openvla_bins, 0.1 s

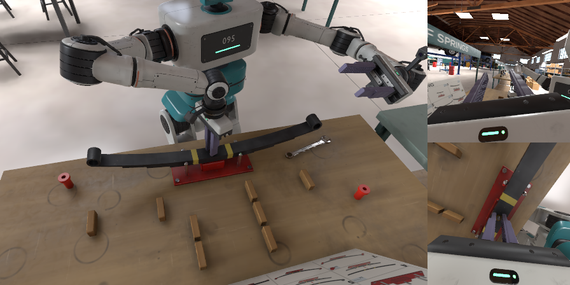R -8 22 849, -4 65 75, -56 -64 52, 18. L 333 -149 610, -87 13 -48, -33 -86 38, 62. Base. Camera 743, 3 -66 -75

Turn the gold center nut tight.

128 128 128 128 128 128 75 128 128 128 128 128 128 125 128 128 128
